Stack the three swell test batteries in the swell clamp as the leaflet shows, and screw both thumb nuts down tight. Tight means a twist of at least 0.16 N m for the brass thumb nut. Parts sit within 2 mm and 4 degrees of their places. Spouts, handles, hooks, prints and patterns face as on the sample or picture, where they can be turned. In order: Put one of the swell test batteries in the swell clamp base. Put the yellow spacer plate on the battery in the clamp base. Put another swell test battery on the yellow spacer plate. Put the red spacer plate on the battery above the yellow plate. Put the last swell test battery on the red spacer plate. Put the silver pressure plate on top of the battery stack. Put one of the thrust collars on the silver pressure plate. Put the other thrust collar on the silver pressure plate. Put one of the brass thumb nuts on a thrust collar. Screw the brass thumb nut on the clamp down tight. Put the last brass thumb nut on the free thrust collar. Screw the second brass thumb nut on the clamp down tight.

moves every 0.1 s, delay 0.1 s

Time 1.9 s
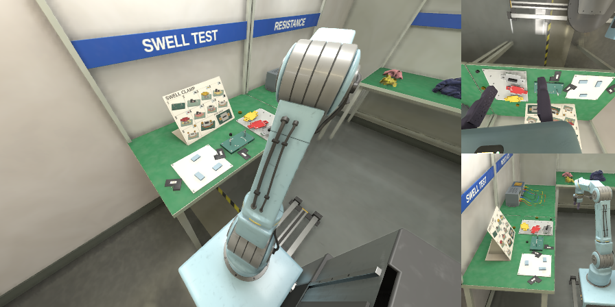C546 R574584385505600501446503416072e531523315 E458546

hold
B500498500
B500491500
B500482500
B500473500
B500466501
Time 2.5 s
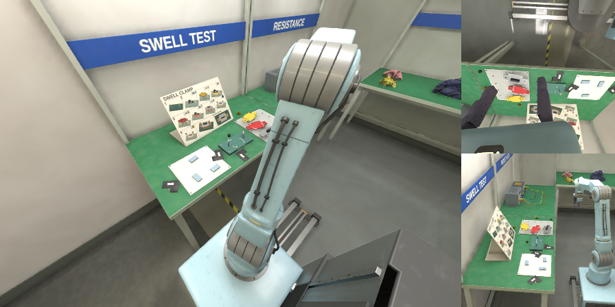C546 R574584385505600501446504416072e530523314 E458546

B500458501
B499451501
B499446501
B500441501
B500437501
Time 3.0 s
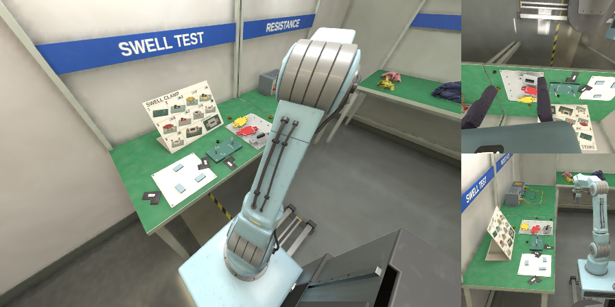C546 R574584385505600501446504416072e531523315 E458546

B500434501
B499432501
B499432500
B500434500
B499435501
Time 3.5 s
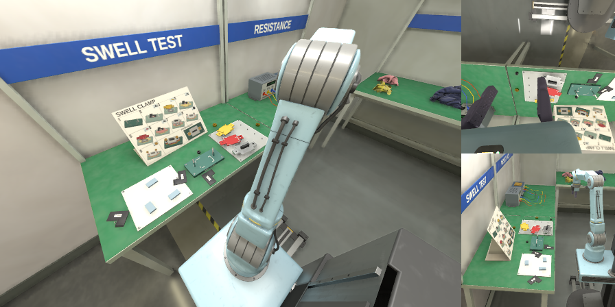C546 R574584385505600501446503416072e531523315 E458546

B499437501
B500443501
B499448501
B499454501
B500461501
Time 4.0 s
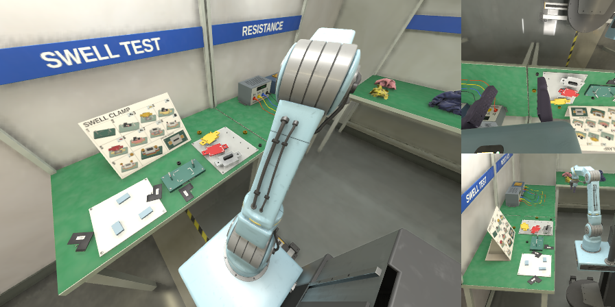C546 R574584385505600501446503416072e530523315 E458546

B500468500
B499477500
B499486500
hold
hold
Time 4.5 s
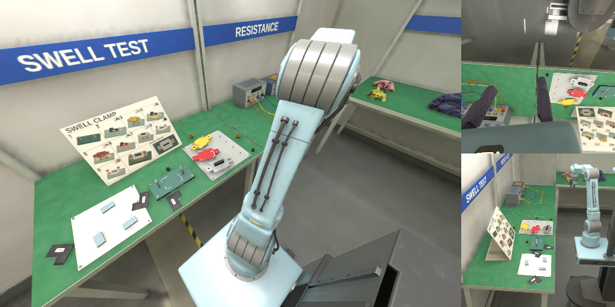C546 R574584385505600501446503416072e531523315 E458546

hold
hold
hold
E502500
E519502
E548505
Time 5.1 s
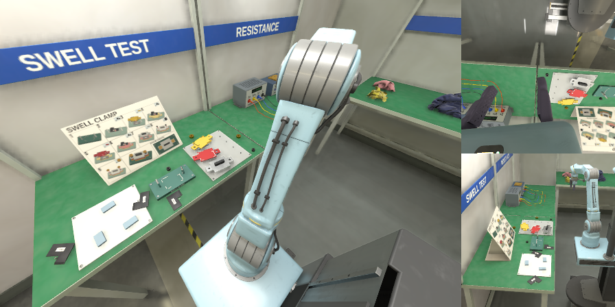C546 R575584385505600501445503416072e531523315 E459546

E580509
E602512
E606512
E588510
E556506
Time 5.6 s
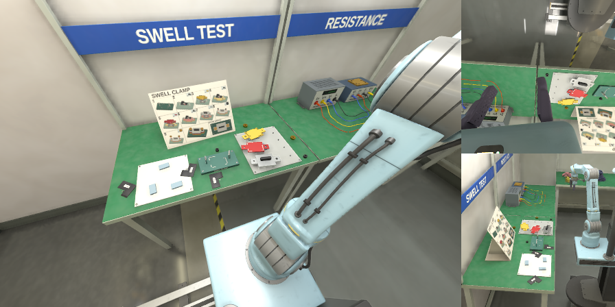C549 R638583331505600499412503452072e567522290 E487549

hold
hold
hold
hold
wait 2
R485506506500501500476
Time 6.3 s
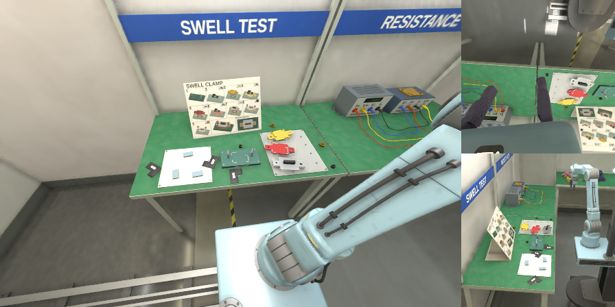C550 R647582318504600498408503461072e572522284 E492550

R470513513500502500500
R459517518500502500500
R454520520500503501500
R451521522500503501500
R451520522500503500500
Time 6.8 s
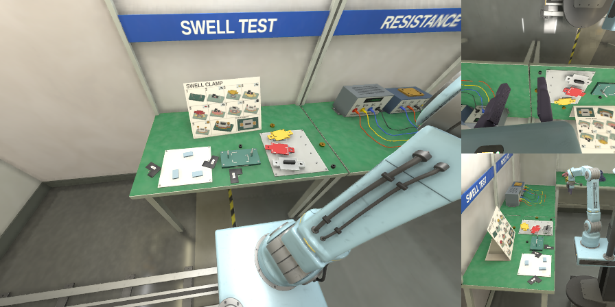C550 R628591326504600498407503464048e560519282 E492550

R452520521500503500500
R451521521500503501500
R453520521501502501500
R452521521501502501500
R452520520500503501500
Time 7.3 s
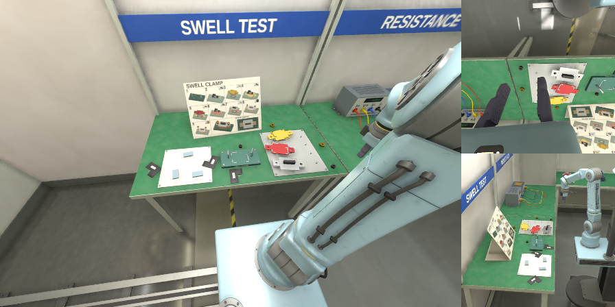C550 R602602337503600499405502469048e552517281 E492550

R453520520500503501500
R451521520500503500500
R450521519500503500500
R449522517500503501500
R449522514501503501500
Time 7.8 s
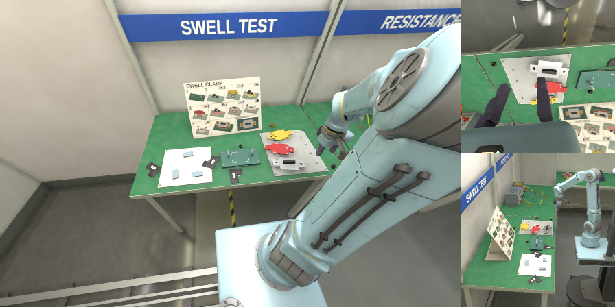C550 R576613347502600498403502474048e549518285 E492550

R449521512501503501500
R449521509500503501500
R449521506500503501500
R447521504500503500500
R447521501500503500500
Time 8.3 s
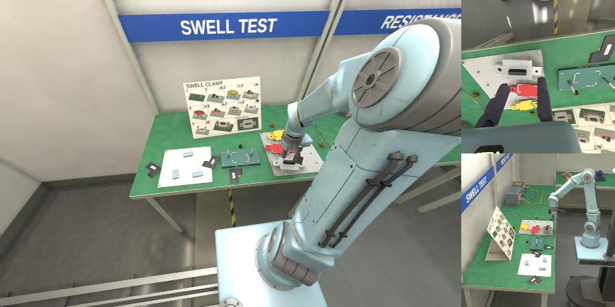C550 R550624352501600499402501479048e547519292 E492550

R448520498501503501500e494505519
R449520495501503501500e492505519
R449520494500503501500
R447521493500503500500
R448520492500503500500
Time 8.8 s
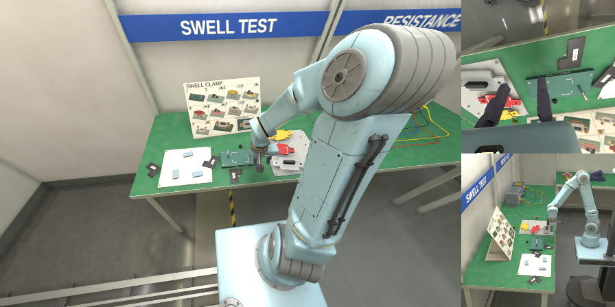C550 R519637350500600499401500485048e539523305 E492550

R453520493500503501500
R458521494500503501500
R471519496
R486515498
R496510499
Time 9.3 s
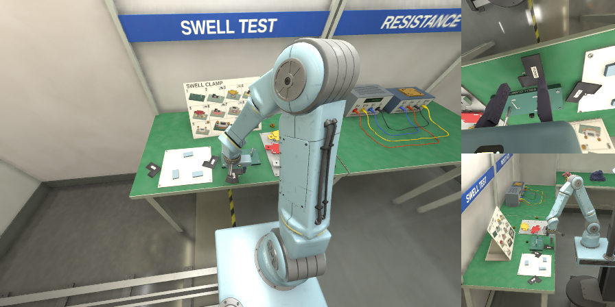C550 R498647346500600499401500489048e528528315 E492550

R500505500
hold
R500501500
hold
hold
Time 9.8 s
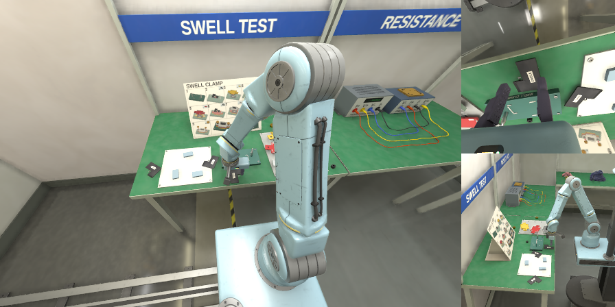C550 R497650346500600499401500489048e527529317 E492550

hold
R498512500501500500500
R497523500
R498523500501500500500
R500517500
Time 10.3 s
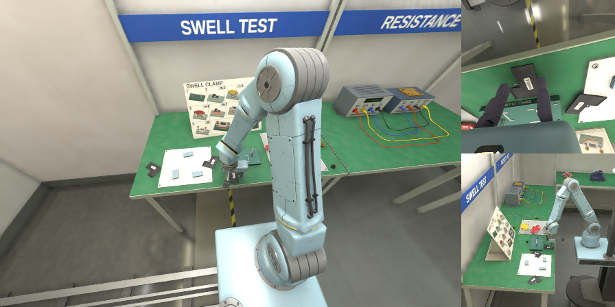C550 R496657346500600500401500489048e522533321 E492550

R502511500
R503506501500500500486
hold
hold
R500500500500499500500
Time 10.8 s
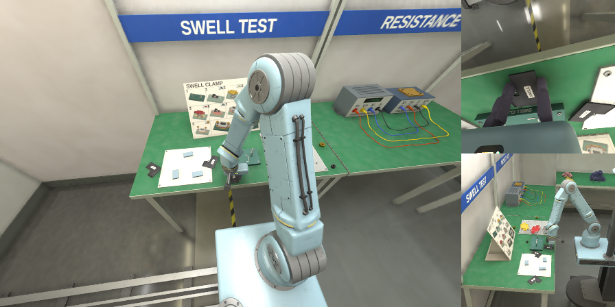C550 R497660347500600501401500489038e521534323 E492550

R500500500500499500493
R500500500500500500493
R500500500500500500504
R500498500
R500486500500499500500
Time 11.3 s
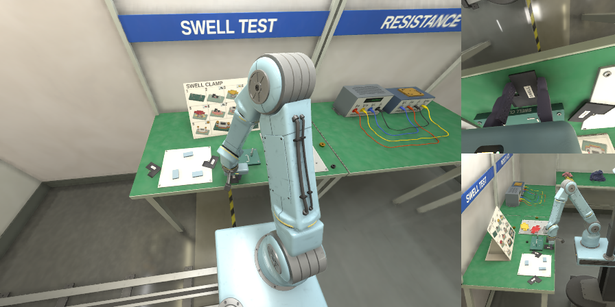C550 R497660346500600501401500488038e521534323 E492550

R502472502500496500500
R506465508500485500500
R510467514500474500500
R513475518500467500500
R514484519500465500500
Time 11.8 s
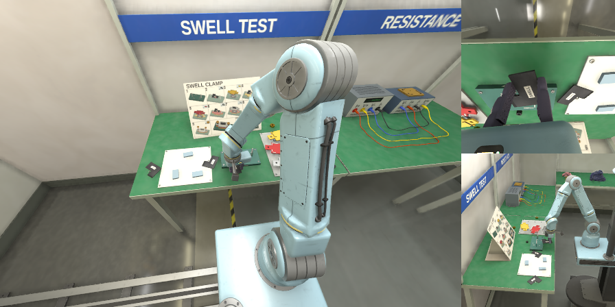C550 R500645351500600501408500461038e531528316 E492550

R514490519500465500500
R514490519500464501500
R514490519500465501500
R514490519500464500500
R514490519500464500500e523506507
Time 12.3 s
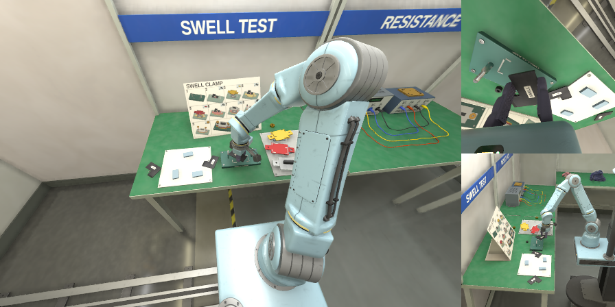C550 R508639362499600500457499410038e545529318 E492550

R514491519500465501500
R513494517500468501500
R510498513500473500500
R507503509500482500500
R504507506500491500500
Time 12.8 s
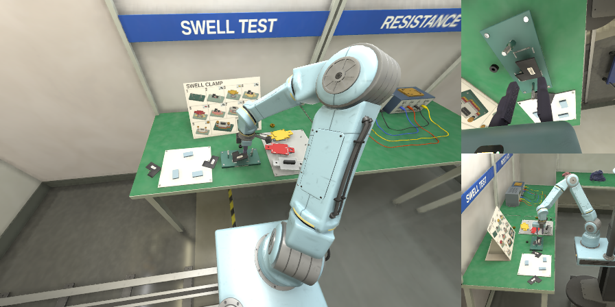C550 R514636370499600499509499400032e555533322 E492550

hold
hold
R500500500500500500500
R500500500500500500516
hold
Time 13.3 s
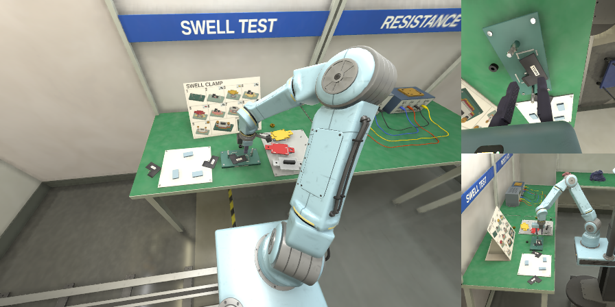C550 R515637371499600499512499401032e555534324 E492550

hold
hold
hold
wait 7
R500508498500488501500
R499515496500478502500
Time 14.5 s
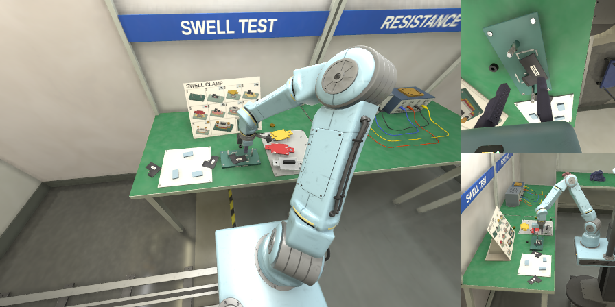C550 R515639371499600499519499402048e556534325 E492550

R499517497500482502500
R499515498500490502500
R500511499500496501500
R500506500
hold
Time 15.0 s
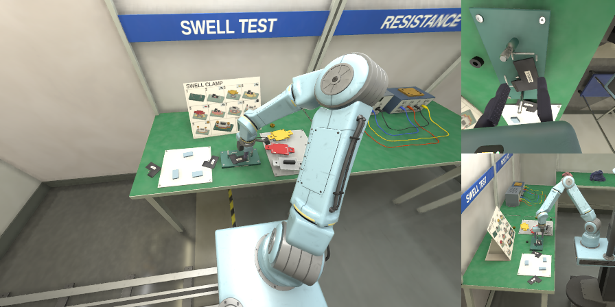C550 R514646369497600498537500407048e558538329 E492550

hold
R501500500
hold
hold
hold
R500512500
